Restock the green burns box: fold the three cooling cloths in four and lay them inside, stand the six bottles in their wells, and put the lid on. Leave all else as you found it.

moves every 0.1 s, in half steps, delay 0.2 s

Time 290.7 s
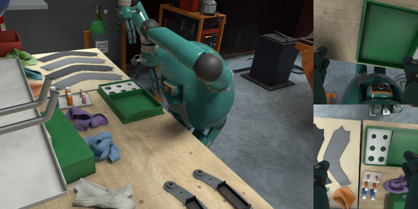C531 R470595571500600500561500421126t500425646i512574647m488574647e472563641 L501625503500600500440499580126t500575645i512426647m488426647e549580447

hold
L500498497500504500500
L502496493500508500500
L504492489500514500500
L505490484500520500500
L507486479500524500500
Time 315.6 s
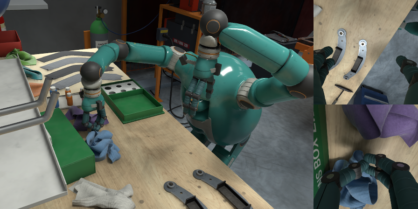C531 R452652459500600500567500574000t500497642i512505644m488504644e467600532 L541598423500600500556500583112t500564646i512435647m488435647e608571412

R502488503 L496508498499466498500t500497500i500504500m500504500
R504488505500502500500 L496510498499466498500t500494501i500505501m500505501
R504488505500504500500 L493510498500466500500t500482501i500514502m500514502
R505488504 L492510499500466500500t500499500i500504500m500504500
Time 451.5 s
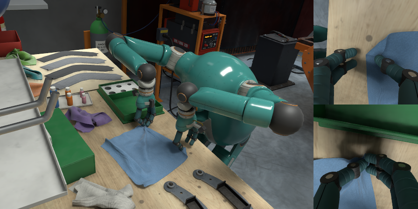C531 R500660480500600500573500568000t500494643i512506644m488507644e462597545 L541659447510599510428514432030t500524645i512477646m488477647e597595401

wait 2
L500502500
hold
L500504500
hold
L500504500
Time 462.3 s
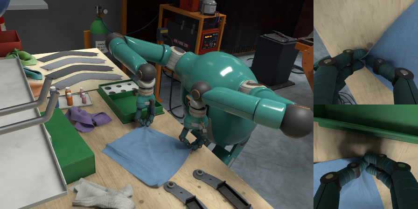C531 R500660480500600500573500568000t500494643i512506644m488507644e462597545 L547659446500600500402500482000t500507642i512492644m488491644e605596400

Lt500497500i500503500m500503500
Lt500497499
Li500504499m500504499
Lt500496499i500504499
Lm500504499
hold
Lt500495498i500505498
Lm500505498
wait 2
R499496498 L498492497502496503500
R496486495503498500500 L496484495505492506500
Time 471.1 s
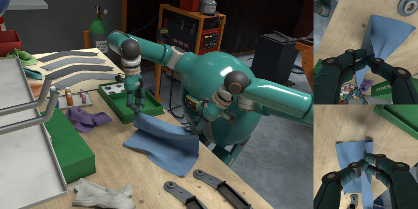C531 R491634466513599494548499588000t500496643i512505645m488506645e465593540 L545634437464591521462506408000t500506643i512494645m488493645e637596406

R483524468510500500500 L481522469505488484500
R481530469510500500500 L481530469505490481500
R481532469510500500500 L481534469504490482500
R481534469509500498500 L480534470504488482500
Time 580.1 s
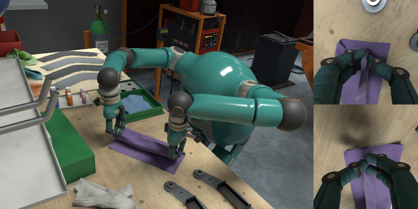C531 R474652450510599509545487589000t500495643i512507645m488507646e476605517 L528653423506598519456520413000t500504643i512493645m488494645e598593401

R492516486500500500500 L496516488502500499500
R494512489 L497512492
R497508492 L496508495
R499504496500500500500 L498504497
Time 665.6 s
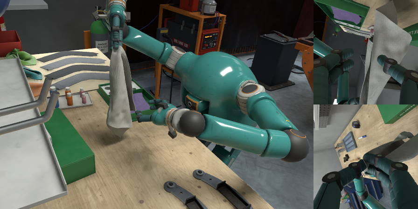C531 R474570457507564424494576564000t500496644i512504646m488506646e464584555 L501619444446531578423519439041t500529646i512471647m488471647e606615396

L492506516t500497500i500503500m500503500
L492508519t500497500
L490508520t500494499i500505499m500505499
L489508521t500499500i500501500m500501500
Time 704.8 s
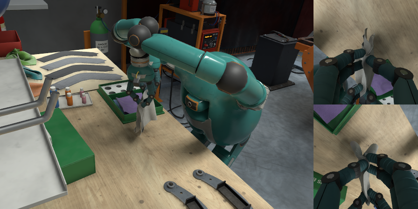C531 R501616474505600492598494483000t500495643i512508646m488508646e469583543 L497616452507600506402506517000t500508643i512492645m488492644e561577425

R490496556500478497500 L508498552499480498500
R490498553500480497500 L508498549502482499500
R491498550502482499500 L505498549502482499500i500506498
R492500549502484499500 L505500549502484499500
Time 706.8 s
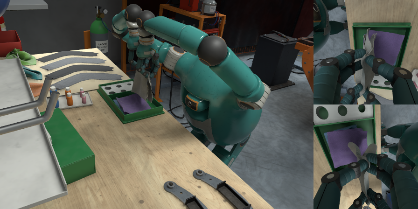C531 R491616531515599500588487546000t500495643i512508646m488508646e463593595 L502616511509599512412514454000t500508643i512493645m488493645e549567452

L500500513500496500500e492506506
R500500503500500500500
Lm500507497
hold
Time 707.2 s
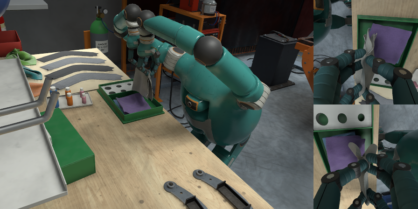C531 R491616535516599502585486550000t500495643i512508646m488508646e464594598 L502617515509599513414514450000t500508643i512493645m488493645e548568453

hold
hold
hold
hold
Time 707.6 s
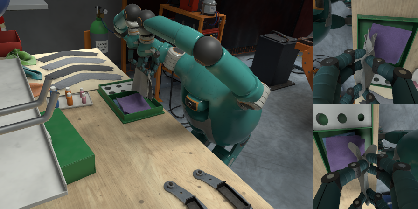C531 R491616535516599501586486550000t500495643i512508646m488508646e464594598 L502617515509599513414514450000t500508643i512493645m488493645e547568453

hold
hold
hold
hold
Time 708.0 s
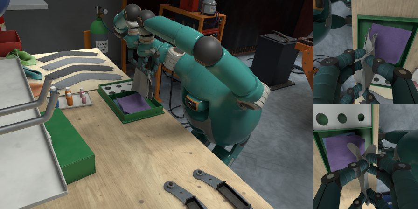C531 R491616535515599501586486550000t500495643i512508646m488508646e464594598 L502617515509599513414514450000t500508643i512493645m488493645e547568453

hold
hold
L503500500
R505500504499500498500 L508500504
R513500507500500497500 L513500507500500497500
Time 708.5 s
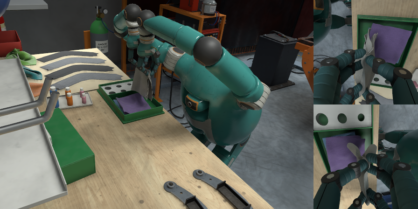C531 R491616535515599501586486550000t500495643i512508646m488508646e464594598 L502617515509599513414514450000t500508643i512493645m488493645e547568453

R521502511504500495500 L519502511504500495500
R524502512502500493500 L524504514505500494500
R525504513504500492500 L524504514504500492500
R525506513504500492500 L524506514504500492500
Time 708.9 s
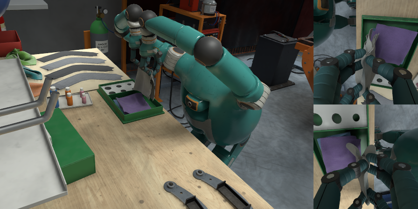C531 R494617537518598502585483550000t500495643i512508646m488508646e465594599 L506617517511598515415517451000t500508643i512493645m488493645e548568453

R523508513504500492500 L523508513504500492500
R517508509504500492500 L517508509504500492500
R512508506504500492500 L512510506505500494500
R505512504505500494500 L505512504504500495500
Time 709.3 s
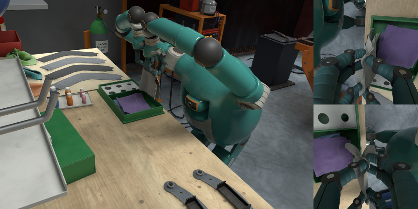C531 R499618540524597505584477549000t500495643i512508646m488508646e465594601 L511618520517597518416523451000t500508643i512493645m488493645e547569452

R501518502 L500518500502500496500
R500524500 L499526498
R497528500 L496528498
R495528496 L496528498
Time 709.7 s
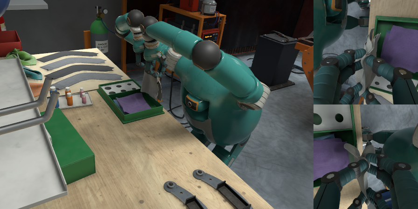C531 R501621540527596508583473548000t500495643i512508646m488508646e465595602 L512622521520596520417528452000t500508643i512493645m488493645e546571451

R492522496498500501500 L495522496500500503500
R491516495495500504500 L491516495498500504500
R485510491495500506500 L485510491496500505500
R480508490496500508500 L480508490496500508500
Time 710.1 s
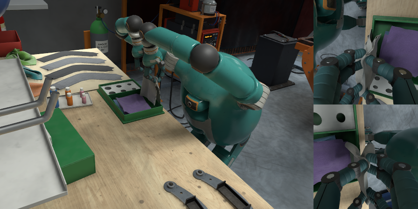C531 R499627540527596507583473549000t500495643i512508646m488508646e466597603 L511627520519596519417526452000t500508643i512493645m488493645e545573450

R476508486496500508500 L475506487496500508500
R476506486496500508500 L475506484496500508500
R477508487496500508500 L476508486496500508500
R479510489496500508500 L479508489496500508500
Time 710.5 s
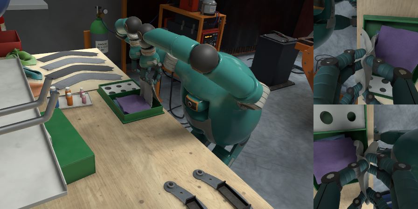C531 R495629537521598504585480549000t500495643i512508646m488508646e465597603 L506629518514598517415521451000t500508643i512493645m488493645e545574450

R479512489496500508500 L481512489495500506500
R481512489495500506500 L481514489495500506500
R483514491495500506500e504498505 L481514489496500508500
R483516491496500508500e504496505 L483514491496500508500
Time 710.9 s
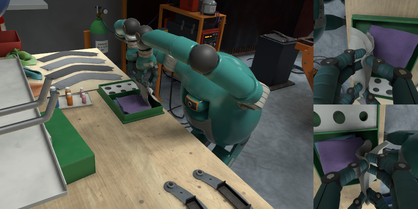C531 R490631534516599501586486550000t500495643i512508646m488508646e465598602 L501631515509599513414515451000t500508643i512493645m488493645e544574450

R483516491496500508500e501502504 L483516491496500508500
R483516491496500508500 L484518489495500506500
R483516491496500508500 L484516489495500506500
R483518491495500506500 L483516491496500508500
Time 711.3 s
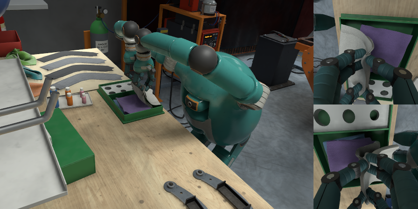C531 R486634532511599498586492550000t500495643i512508646m488508646e465598603 L497635512504599510414508450000t500508643i512493645m488493645e544575450

R483518491495500506500 L483518491496500508500
R484518492496500508500 L483518491496500508500
R485518491496500508500 L483518491496500508500
R484516489495500509500 L485516491496500508500
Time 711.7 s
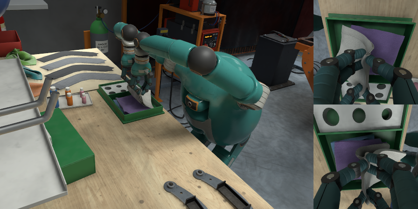C531 R482638530505600495586498550000t500495643i512508646m488508646e465600604 L494639510498600507413502450000t500508643i512493645m488493645e544575450

R483516491495500509500 L485516491495500509500
R484518492495500509500 L484518489495500509500
R485518491495500509500 L483518491495500509500
R485516491495500509500 L484518492495498509500
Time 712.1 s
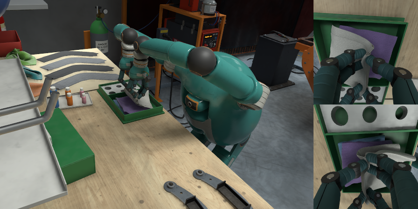C531 R478642527499600491586506550000t500495643i512508646m488508646e465601604 L490642508492600503413494450000t500508643i512493645m488493645e543576450

R485518491495500509500 L485518491495498509500
R485518491495500509500 L485518491495500509500
R485518491495500509500 L485518491495502509500e501496504
R487518493495500509500 L484518492496500511500
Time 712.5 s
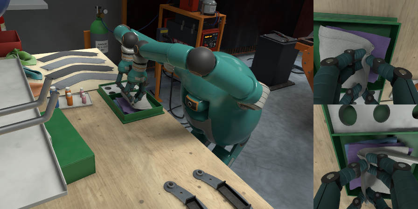C531 R474646525491599486586515550000t500495643i512508646m488508646e465602605 L486647506484599499415486450000t500508644i512493645m488493645e543576450

R487518493495500509500 L487516493495500509500
R488516494496500508500 L489516493496500508500
R489512496496500505500 L491512495498500507500
R492508496498500504500 L492508496496500505500
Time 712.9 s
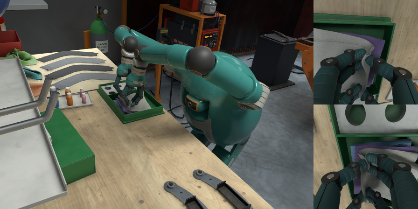C531 R472650523485597483584522549000t500495643i512508646m488508646e465603606 L483650504478598495415479451000t500508644i512493645m488493645e543576451

L496504498
R500502500498500501500
hold
hold
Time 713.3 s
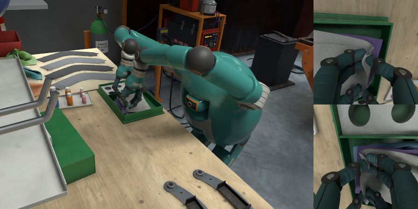C531 R470651523483597482584524549000t500495643i512508646m488508646e465603606 L482652503475597494416475451000t500508644i512493645m488493645e542576452

hold
Rm500493497 L500502500t500492497i500506498
R500502500t500501499i500498499m500498499 Lt500498499i500501500m500501499
R501504502t500491501i500506500m500506500 L501502502t500507501i500493501m500493501
Rt500485502i500510501m500511501 L501502502t500512501i500489501m500489501
R501502502502500499500t500485502i500511501m500512501 L501502502t500513502i500489501m500488501
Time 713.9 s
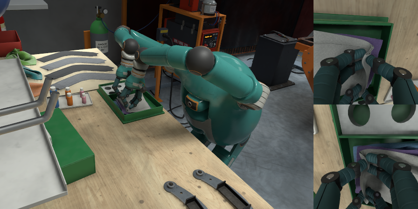C531 R470651523483597481584525549000t500494643i512508646m488508646e465603607 L482652503475597494416475451000t500508644i512492646m488492645e542576452

Rt500491501i500507501m500508501 L501502502t500508501m500493501
R500502500 Li500497500
Rm500501500 L500502500
R501504502 L500504500502500499500
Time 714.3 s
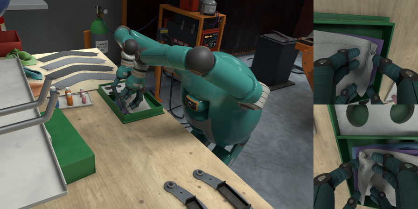C531 R471652523483597482584524549022t500480645i512518647m488519647e465604606 L482652504475597494416475451023t500521645i512481647m488481647e542576452

L501504502t500499500
hold
hold
hold
R500494500 L500494500
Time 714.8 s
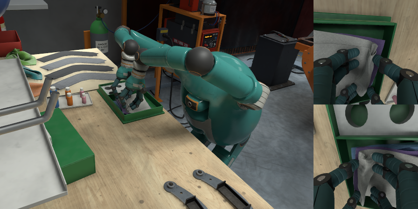C531 R471652523483597482584524549022t500479645i512519647m488519646e465604607 L482653504476597495416476451022t500520645i512481646m488481647e542577451

R500488500502500499500 L499486498499500498500
R498480501 L499480498500500497500
R497474500502500499500 L499476498500500497500
R497470500 L499470496500498497500
R496468501502500496500t500499500i500502500m500502500 L500466497502500496500t500502500i500498500m500498499
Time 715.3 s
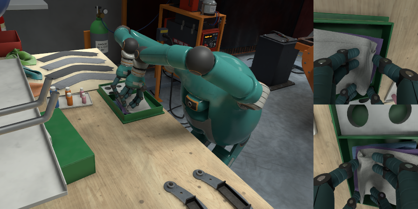C531 R471649523484597483584523549022t500479645i512519647m488519646e465603606 L482650504477597495416477451022t500520645i512481646m488481647e543576452

R497466502504500495500 L502466496502500496500
R497466502504500495500t500497500i500503500m500503500 L501468494504500495500t500504500i500497500m500497500
R497468502504500495500 L501466494504500495500
R495468504504500495500t500496500i500504500m500503500 L502466493502500493500t500504500i500496500m500497500
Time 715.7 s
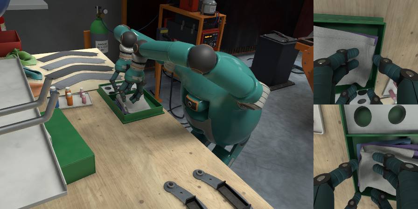C531 R470643524486598484585520549024t500479645i512520647m488520647e465602605 L482643503479598495415480451024t500521645i512480646m488480646e544574451

R495468506504500495500e502486496 L505468494502500493500t500502500i500497500
R495466506502500496500t500497500i500504500m500504500 L504468492504500495500t500503500i500496500m500496500
R495466509502502496500 L505466491504500495500
R495470509504500495500t500497500i500503500m500504500 L505468491504500495500t500503500i500497500m500496500
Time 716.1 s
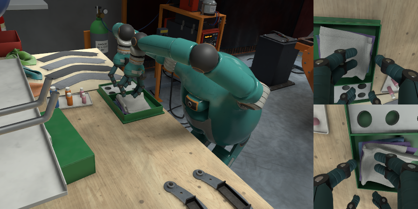C531 R469636525490599487585515550031t500475645i512523647m488523647e465600603 L483636502484599498414485451031t500525645i512477646m488477646e545573450

R495472509504500495500m500502500 L505472491502500496500
R496474508502500496500t500498500i500502500m500502500 L505474491502500496500t500502500i500498500
R496480505502500496500 L505480494
R498486504t500499500 L504486495500500497500t500501500
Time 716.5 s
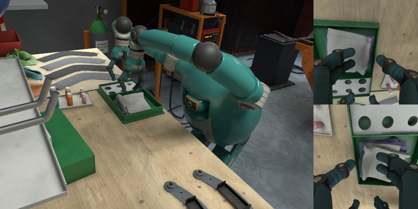C531 R468629527494599489586511550037t500472645i512526647m488527647e465598603 L484629500487599500414489450037t500528645i512473646m488473646e547572449

R498492501 L500492497
hold
hold
hold
